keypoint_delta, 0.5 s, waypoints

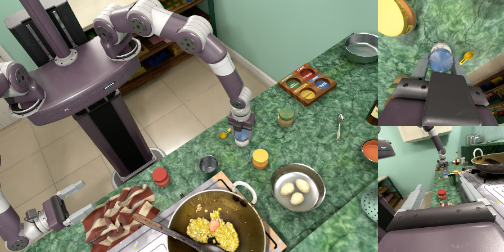R -471 813 363, 85 0 53, 53 0 -85, 86. L 54 993 668, 0 100 0, -89 0 46, 57. Base. Camera 1050, -13 80 59, 99 16 0

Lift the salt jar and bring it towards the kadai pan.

R500500500 L473422486516500506482500491 B500500500
